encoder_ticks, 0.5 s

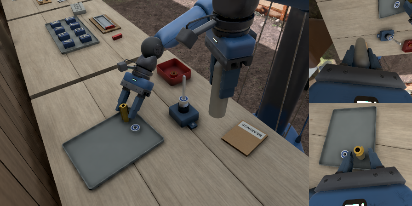R joints 13 16 62 19 -35 154, 666 -311 42, 71 2 -71, 3 -100 0, 47. L joints -21 47 64 0 -111 166, 637 -5 274, -1 -1 -100, -59 -81 1, 37. Torso joints 818. Base. Camera 1015 163 591, -53 -52 -67, -65 76 -7
2198,2231,2748,2261,1651,3798,47,1804,2580,2774,2053,787,3932,37,818,0,0,2048

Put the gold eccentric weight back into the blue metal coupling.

2198,2230,2750,2259,1650,3799,1,1804,2580,2778,2053,783,3932,28,818,0,0,2048
